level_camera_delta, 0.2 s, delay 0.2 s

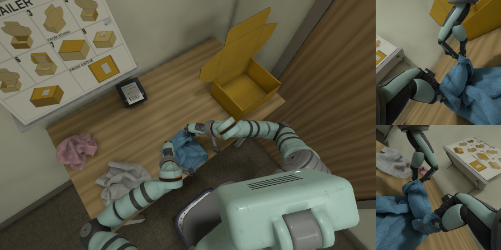R 29 795 325, -26 96 9, -91 -28 31, 0, tips 11 31 105, 18 41 105, 3 42 106. L -53 796 252, -6 96 27, 20 27 -94, 0, tips 13 -35 105, 19 -43 106, 3 -38 106. Base. Camera 897, 3 91 42, 100 -3 0

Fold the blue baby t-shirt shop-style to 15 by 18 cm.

R519514479502498505500t508540475i495472482m502486491 L519514478506502501500t506461474i495529483m502515490 B500500500
